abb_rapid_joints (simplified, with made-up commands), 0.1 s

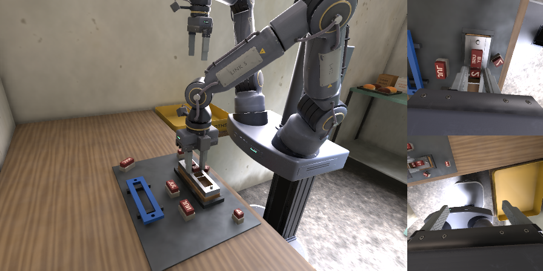R joints -31 5 1 92 -17 93 33, 351 -134 1202, 0 0 -100, 0 -100 0, 110. L joints -4 36 8 103 -33 50 -50, 458 151 921, 0 0 -100, -99 -11 0, 35. Torso joints 536. Camera 690 661 1295, -40 -81 -43, -91 41 7
T_ROB_R: MoveAbsJ [-31.0,5.4,1.0,92.3,-17.0,93.2,32.6], v10, fine, tool0;
T_ROB_R: g_MoveTo 110.0;
T_ROB_L: MoveAbsJ [-3.7,36.3,7.8,103.2,-32.8,49.6,-49.8], v10, fine, tool0;
T_ROB_L: g_MoveTo 34.7;
Set_torso [536.2];

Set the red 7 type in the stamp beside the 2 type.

T_ROB_L: MoveAbsJ [-3.8,36.0,7.9,103.1,-32.6,50.0,-49.9], v20, fine, tool0;
